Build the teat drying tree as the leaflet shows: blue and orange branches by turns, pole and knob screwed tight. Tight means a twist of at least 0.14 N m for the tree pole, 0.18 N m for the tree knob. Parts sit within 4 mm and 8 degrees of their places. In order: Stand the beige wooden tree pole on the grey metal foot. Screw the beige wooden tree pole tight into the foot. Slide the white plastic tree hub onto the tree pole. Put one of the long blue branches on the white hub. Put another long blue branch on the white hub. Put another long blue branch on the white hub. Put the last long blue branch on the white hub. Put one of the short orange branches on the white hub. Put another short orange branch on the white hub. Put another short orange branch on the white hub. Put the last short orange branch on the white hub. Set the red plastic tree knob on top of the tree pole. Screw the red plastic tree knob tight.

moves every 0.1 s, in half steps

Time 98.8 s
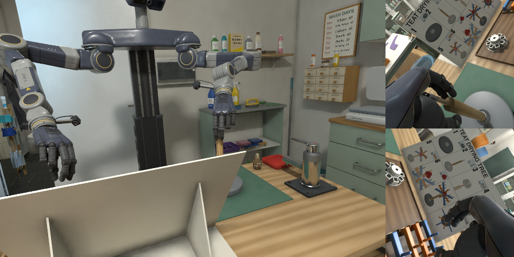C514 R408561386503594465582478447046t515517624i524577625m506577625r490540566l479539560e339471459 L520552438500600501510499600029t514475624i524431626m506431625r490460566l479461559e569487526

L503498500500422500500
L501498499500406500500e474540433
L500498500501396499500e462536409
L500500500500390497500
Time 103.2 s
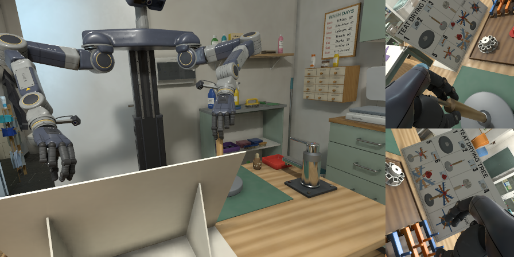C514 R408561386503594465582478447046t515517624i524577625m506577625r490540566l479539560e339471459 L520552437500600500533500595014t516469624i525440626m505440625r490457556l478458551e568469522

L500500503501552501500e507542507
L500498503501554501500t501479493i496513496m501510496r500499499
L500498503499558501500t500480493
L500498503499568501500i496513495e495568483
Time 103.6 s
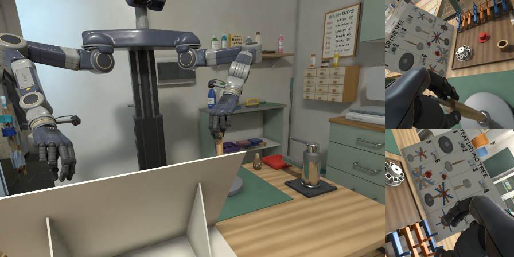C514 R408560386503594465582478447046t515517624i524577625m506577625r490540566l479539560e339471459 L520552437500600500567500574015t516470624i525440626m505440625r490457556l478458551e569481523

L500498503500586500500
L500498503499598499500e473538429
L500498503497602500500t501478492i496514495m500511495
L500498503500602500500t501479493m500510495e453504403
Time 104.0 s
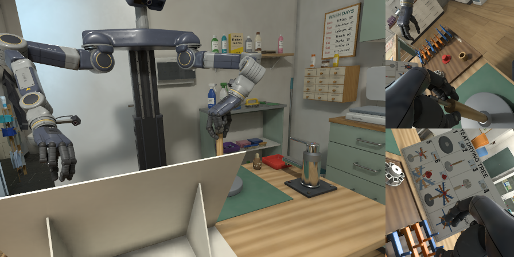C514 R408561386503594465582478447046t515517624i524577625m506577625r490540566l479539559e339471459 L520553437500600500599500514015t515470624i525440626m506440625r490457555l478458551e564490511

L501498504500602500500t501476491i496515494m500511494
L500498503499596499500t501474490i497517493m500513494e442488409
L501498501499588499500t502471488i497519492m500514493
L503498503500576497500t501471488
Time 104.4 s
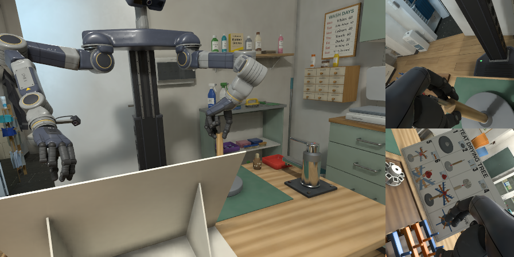C514 R408561386503594465582478447046t515517624i524577625m506577625r490540566l479539559e339471459 L520553437499600500584501445014t517470624i525440626m505440625r490457555l478458551e553489493

L501498504500562497500e454488450
L504498504501548499500t498471488
L504498504500536500500
L504498504499524499500t495471488m500512494
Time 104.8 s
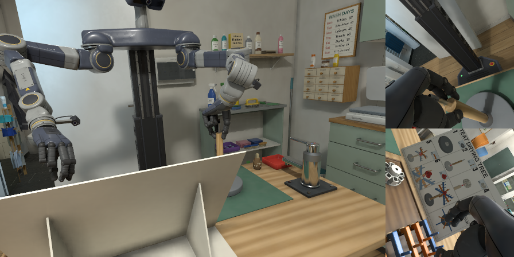C514 R408561386503594465582477447046t515517624i524577625m506577625r490540566l479539560e339471459 L520553437499600500558501418013t521469624i526440626m505442625r490457555l478458551e545487485

hold
hold
Lt493472488i494519492
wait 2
Lt492472488
hold
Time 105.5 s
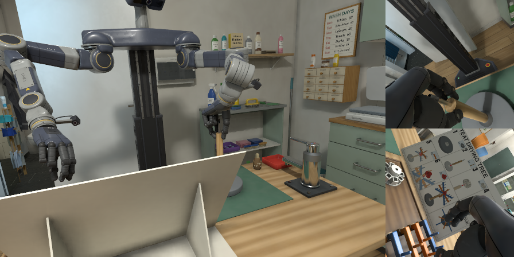C514 R408561386503594465582477447046t515517624i524577625m506577625r490540566l479539560e339471459 L520553437499600500554501416014t520469624i525439626m505442625r490457555l478458551e545487485

Re506496494 Lt491472488
Re509492492 Le496496499
Lt490472488
R506498503t500502500e506496492 Lt493480493i497514495m501508496
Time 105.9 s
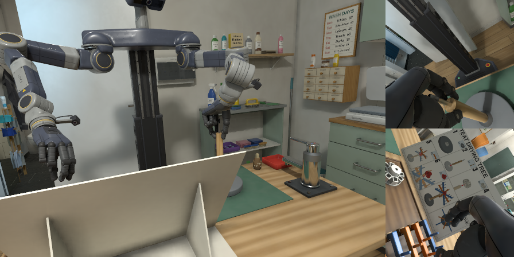C514 R408561386503594465582478447046t515517624i524577625m506577625r490540566l479539560e340470459 L520553437499600500554501416014t519469624i525439626m505441625r490457555l478458551e545487485

R514500506t500506500i500498500m500498500r500500499l500500499 Lt498494499i499504499m500503499
R530500507500498497500t500501500i500501500m501500500r500499500l501500500 L504494504t501501500i500499500m500499500
R552502511501498496500i500499500m500499500r500499500 L504486504t500502500i500498500m500498500
R572502511501498496500r500500501l500500501e496592501 L504476504500498500500t500503499i500497499m500497499
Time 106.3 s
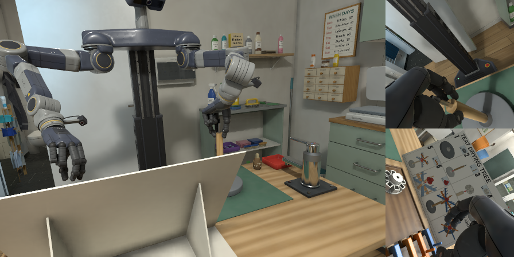C514 R416561387506594466582476448043t515519624i524577625m506576625r490540566l479539559e339476458 L520551437500600500554500416019t520471624i526437626m505438626r490457555l478458551e545486485

R585504512501498496500e507604496 L501468504500488500500t500504499i500495499m500496499r500500501
R592508514504498496500 L500466503500478500500t498510500i499488499m501488499r500501502l500500503
R597514514509500497500 L500466503500470500500t496508501i499490500m501488500r500502506l501502505
R597520511511500497500r500500499 L501468501500466500500t496505501i499494500m501492501r500501504l501503505
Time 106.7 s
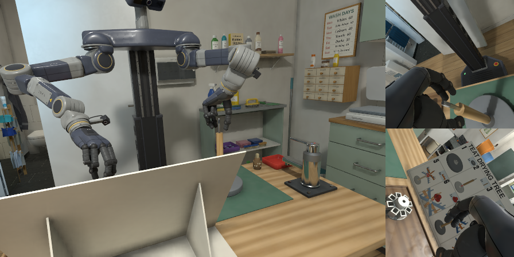C514 R436564389508595471582477447043t515518624i524576625m506576625r490540567l478539560e344495455 L520543437500600500568500427039t517480624i525426625m505427625r490458560l478459555e548484488

R595528511516500502500 L501468504500466500500i499499500r500502506l501502504e521486519
R592532511518500504500e580514442 L501466504500464500500m501500500r500501505l500500503e522484523
R592536511520500506500 L500466503500464500500t499500500r500502503l500500502e522486526
R585540510523500506500 L500466503500464500500r500500502l500500502
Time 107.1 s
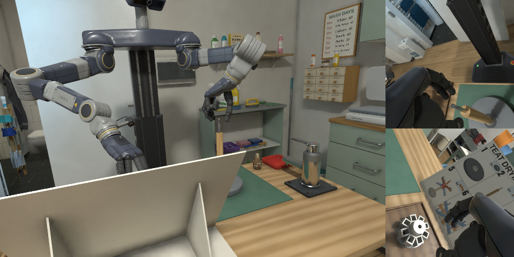C514 R457572392505599486582488445043t515518624i524576625m506576625r490540566l478539560e361500443 L520536437500600500585500448040t516481625i524426625m506426625r490460565l479461558e553480493

R566550508524502507500 L499466504500466500500
R544550505521502507500 L499466504499466501500
R521542505513500504500 L500468503500468500500r500500501
R506526503507500502500 L500472503500472500500
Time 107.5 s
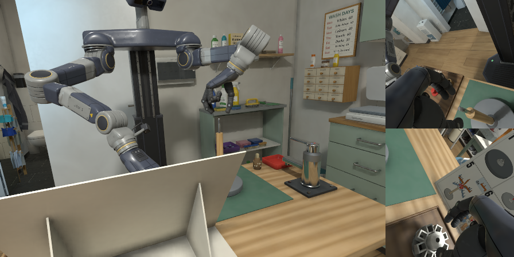C514 R465582393500600499582500443043t515518624i524576625m506576625r490540566l478539560e375503438 L521529437500600500596500471040t515481625i524426625m506426625r490460566l479461559e558478499

R499512501 L496480504500480500500
L497488503500488500500e503490503
L499494501
hold
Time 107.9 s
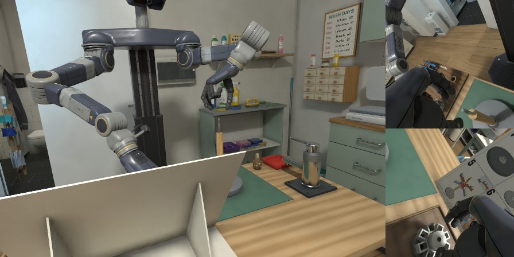C514 R465583393500600500582500443043t515518624i524576625m506576625r490540566l478539560e376504438 L520527437500600500598500478040t515481625i524426625m506426625r490460566l479461559e560476502

hold
hold
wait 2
R499498504 L497498503
R497496506 L497498503
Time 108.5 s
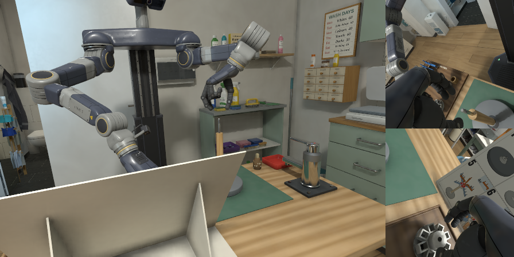C514 R465583393500600500582500443043t515518624i524576625m506576625r490540566l478539560e376504438 L520527437500600500598500478040t515481625i524426625m506426625r490460566l479461559e560476502

L497498503
R499498501
hold
hold
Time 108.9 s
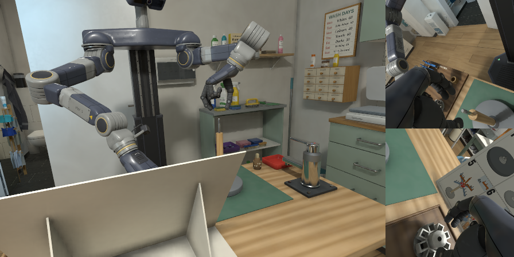C514 R464583393500600500582500443043t515518624i524576625m506576625r490540566l478539560e376504438 L520527437500600500598500478040t515481625i524426625m506426625r490460566l479461559e560476502

R499504501
R497510503
R497520503
R497532503
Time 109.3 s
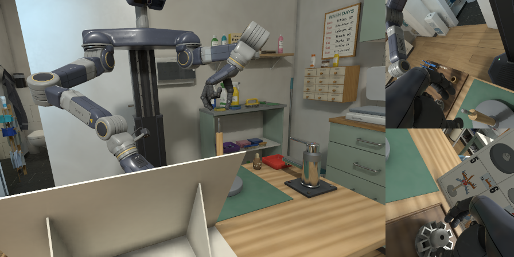C514 R464587393500600500582500443043t515518624i524576625m506576625r490540566l478539560e376505438 L520527437500600500598500478040t515481625i524426625m506426625r490460566l479461559e560476502

R499532501
R500522503e514510497
R500510503
R500502503
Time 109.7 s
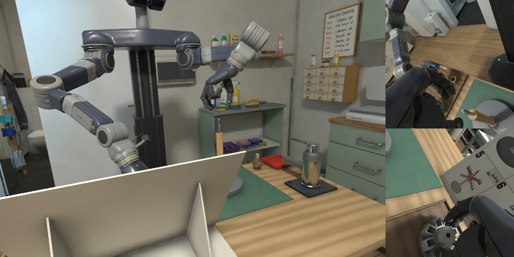C514 R464591393500600500582500443043t515518624i524576625m506576625r490540566l478539560e378508439 L520527437500600500598500478040t515481625i524426625m506426625r490460566l479461559e560477502

hold
hold
Rt500505500i500495500m500495500
hold
hold
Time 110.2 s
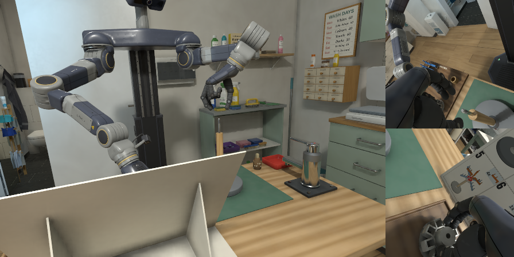C514 R464591393500600500582500443035t515521624i524572625m506572625r490540566l478539560e378508439 L520527437500600500598500478040t515481625i524426625m506426625r490460566l479461559e560477502

Rt500504500i500496500m500501500
Rt500499500i500496500
Ri500496500
Ri500495500
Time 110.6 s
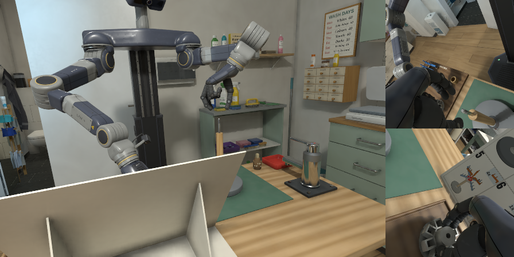C514 R464591393500600500582500443035t515521624i524568625m506573625r490540566l478539560e378508439 L520527437500600500598500478040t515481625i524426625m506426625r490460566l479461559e560477502

Rt500501500i500501500
Rt501508498i500498499m500497499r500500499l501500499
Rt501509498m500496499r500500498l501500497
R499498501t501509498i500497499m500496499r500500497 L500498503500498500500
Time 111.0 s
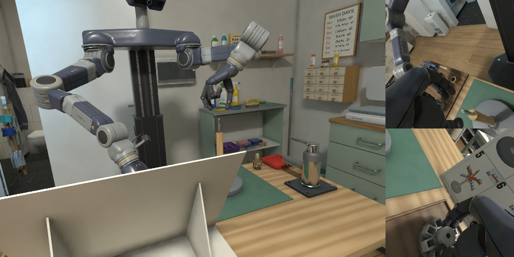C514 R464591393500600500582500443032t515523624i524568625m506573625r490540564l479539558e378508439 L520527437500600500598500478040t515481625i524426625m506426625r490460566l479461559e560477502

R499486501t500509499i499496499m500495499r500500497l500500497 L504498507499494501500
R500470503t500507499i499495499r500500497 L513496513499490504500
R500444503t500503500m500499500r500500497l500500498 L525496523497482506500
R503424506t501505499m500498500r500500497l501501498e487460490 L538494530496472507500e529504558
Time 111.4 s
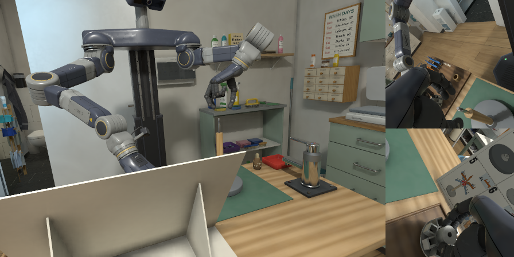C514 R464583393500600500582500443026t515526624i523566625m506569624r490540561l479539555e376505438 L524527440497600499599503489040t515481625i524426625m506426625r490460566l479461559e563478507

R510408513497500497500t501507499i500494499r500500497l501501498e486450489 L543494536496468510500e530504571
R521402521494498494500t501509498m500497499r500501497l500501498e485454493 L545494537496466510500
R532406530490498490500t501511498i499493499m500496499l500500498e492464494 L546494536496464510500
R539410537489498489500t502512497i499493498l500500498e492472497 L545492534496464510500
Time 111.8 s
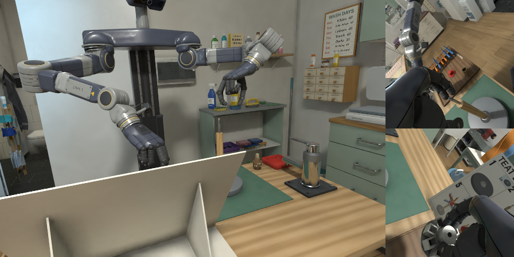C514 R470562397506600494583492444025t515527624i524566625m506568624r490541558l479540553e372495437 L535526447491599494598510516040t515481625i524426625m506426625r490460566l479461559e569479525

R542412540487496487500t502513497i498492498m500495499r500501499l500501498e497480497 L542494534496466510500
R542410540487496487500t502515496i499490497m500493498e501480496 L542494534497466508500
R542412540487496487500r499501499e506480494 L543494533497464508500
R542412540486498489500r499501499e513484493 L543492533496464510500
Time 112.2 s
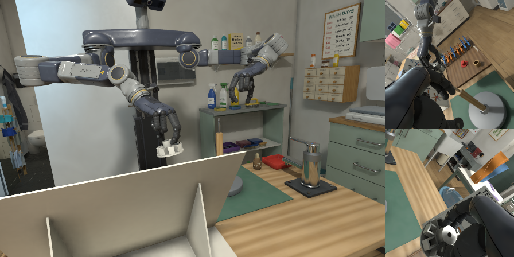C514 R480543405515598485583479448024t515527624i524565625m506568625r490542557l478541551e372490436 L544524454486598488590518541040t515481625i524426625m506426625r490460566l479461559e571481542

R542412540486498489500e517482492 L542492534496464510500
R545416543489496489500 L542494534496466510500
R555428547494496494500 L542496534496466510500
R566442553501496501500 L542494534496464510500
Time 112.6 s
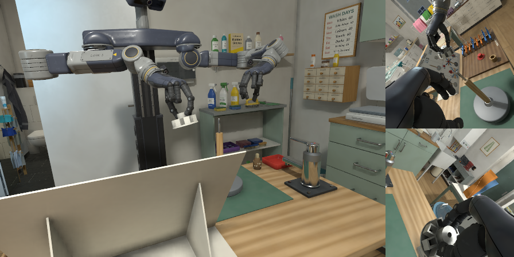C514 R492526415521595479582471451024t515527624i524565625m506568625r490542556l478542551e378486434 L554523461483596480574526562040t515481625i524426625m506426625r490460566l479461559e569485558

R574460559508494509500e592458483 L543494536496464510500e481508566
R580478562514494514500e605458487 L545494534497466508500e488500537
R581488563518496519500e616468496 L541494533497468508500e480508551
R580496562520496520500e617478506 L535494530496470507500e480510545
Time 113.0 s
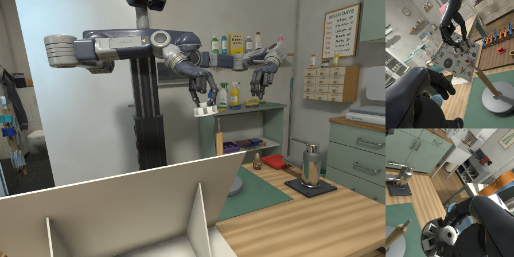C514 R509522428510599491587487452024t515527624i524565625m506568625r490542556l478542551e400478431 L564522468482595473554532578040t515481625i524426625m506426625r490460566l479461559e565487571

R573504557518494519500e609488514 L522494523496478504500
R559514549514496517500e590500518 L511496514497488503500
R534520529508498509500e555504513
R508522511t502513497i498492498m500495498r500501499e518512504 L499498501
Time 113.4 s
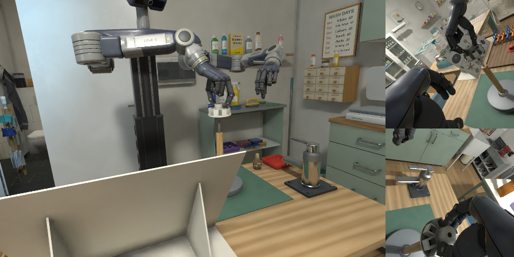C514 R520526437500600500589500454024t515527624i524565625m506568625r490542556l478542551e418477434 L567522471483594470547535581040t515481625i524426625m506426625r490460566l479461559e562488577

R499512501500500500500t502511498
Rt502510498i498493499m500496499
hold
R497498503i499493498
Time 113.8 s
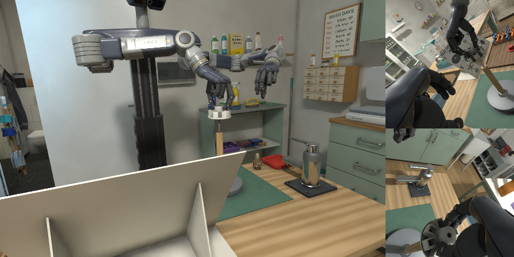C514 R520527437500600500589500454025t515526624i524565626m507567625r490543556l478542551e419478434 L567522470483594470547535581040t515481625i524426625m506426625r490460566l479461559e562487577

R497500503
R494502503
R493502504503500500500
R493502504
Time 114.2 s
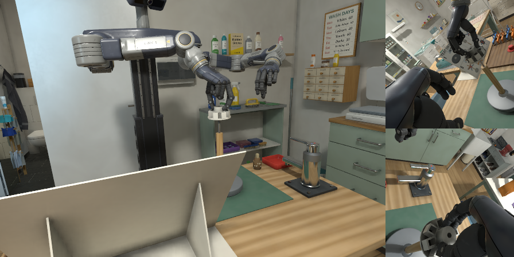C514 R520527438499600501589501454025t515526624i524565625m507567625r490543556l478542551e419478434 L567522470483594470547535581040t515481625i524426625m506426625r490460566l479461559e562487577

R494504503500500500500
R497504503
R499506501
R499506501
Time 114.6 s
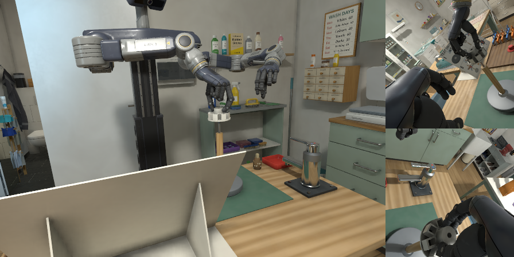C514 R520529438499600501589501454025t515526624i524565625m507567625r490543556l478542551e419479434 L567522470483594470547535581040t515481625i524426625m506426625r490460566l479461559e562487577

R496506501
R496504501
hold
hold
R497500503
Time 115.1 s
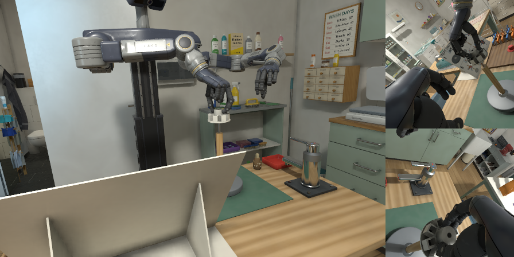C514 R520530438499600501589501454025t515526624i524565625m507567625r490543556l478542551e419480434 L567522470483594470547535581040t515481625i524426625m506426625r490460566l479461559e562487577

R499506501497500500500
R499516501
R497524503
R496528501
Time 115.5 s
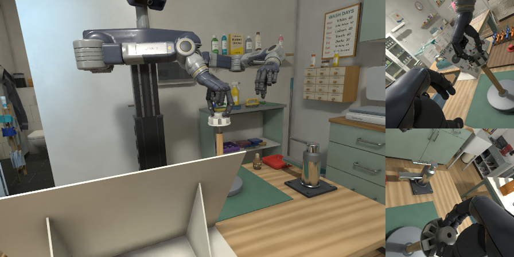C514 R520533438499600500589501454025t515526624i524565625m507567625r490543556l478542551e419482434 L567522470483594470547535581040t515481625i524426625m506426625r490460566l479461559e562487577

R496530501e504512501
R497530503e504508501
R499522501
R497516500
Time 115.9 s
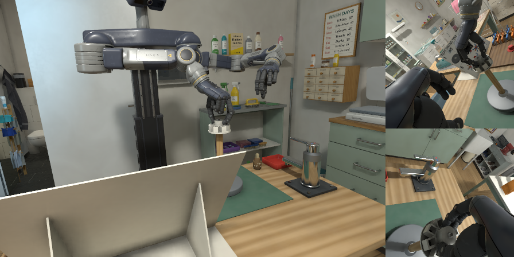C514 R520540438499600500589501454025t515526624i524565625m507567625r490543556l478542551e419484434 L567522470483594470547535581040t515481625i524426625m506426625r490460566l479461559e562488577

hold
hold
R497498503
hold
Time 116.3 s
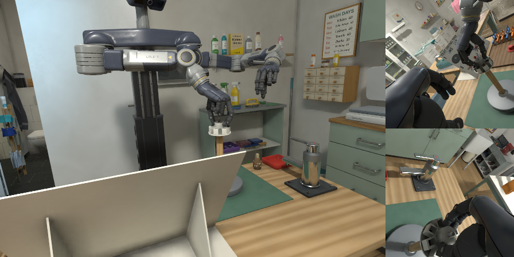C514 R520541438499600500589500454025t515526624i524565625m507567625r490543556l478542551e419485434 L567522470483594470547535581040t515481625i524426625m506426625r490460566l479461559e562488577

Rt501508498i499495499m500497499
Rt500503500i500498500m500499500
Rt500499500i500501500m500501500
Rt500498500i500502500m500502500
